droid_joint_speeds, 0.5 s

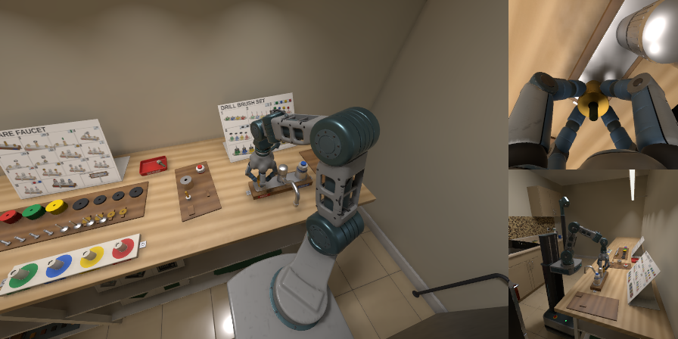R joints 52 -69 10 113 0 57 -149, 488 -27 86, 0 0 -100, -97 23 0, 33, tips 0 -26 156, 26 0 157, 0 26 157, -26 0 157. Torso joints 571. Base. Head -16 47. Camera 17 141 683, 65 -19 -73, -28 -96 0

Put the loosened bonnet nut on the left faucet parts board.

[-0.12, 0.08, -0.16, -0.24, 0.00, 0.40, 0.08, 0.88, 0.000, 0.000, 0.000, 0.000, 0.000, 0.000, 0.000, 0.000, 0.000, 0.000, 0.000, 0.000, 0.000, 0.000, 0.000, 0.000, 0.00, 0.00]
